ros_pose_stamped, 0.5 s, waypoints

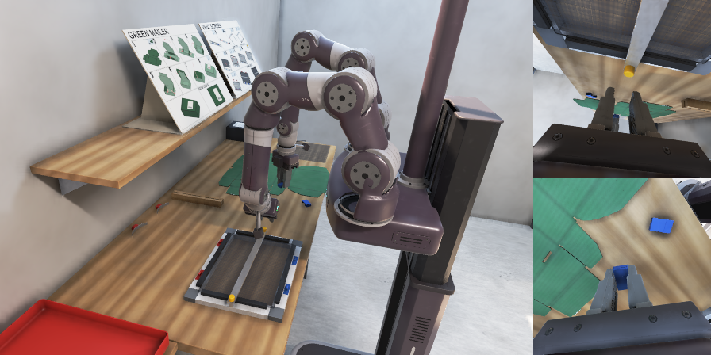R 332 -267 78, 0 -1 -100, -82 57 -1, 20. L 333 -17 78, -1 -68 -74, 100 0 -1, 25. Base. Camera 116 915 681, 21 -87 -44, -97 -25 4
right_pose: {position: {x: 0.3316, y: -0.2674, z: 0.0779}, orientation: {x: 0.464, y: -0.886, z: 0.005, w: 0.001}}
right_gripper: {position: 0.0198}
left_pose: {position: {x: 0.3331, y: -0.0174, z: 0.0779}, orientation: {x: 0.658, y: 0.660, z: -0.260, w: 0.252}}
left_gripper: {position: 0.0254}
base: {forward: 0.0000, left: 0.0000, turn_left: 0.000}

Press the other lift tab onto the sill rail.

right_pose: {position: {x: 0.3307, y: -0.2724, z: 0.0766}, orientation: {x: 0.464, y: -0.886, z: 0.003, w: -0.001}}
right_gripper: {position: 0.0003}
left_pose: {position: {x: 0.3323, y: -0.0223, z: 0.0781}, orientation: {x: 0.659, y: 0.661, z: -0.258, w: 0.251}}
base: {forward: -0.0208, left: -0.1135, turn_left: -0.004}
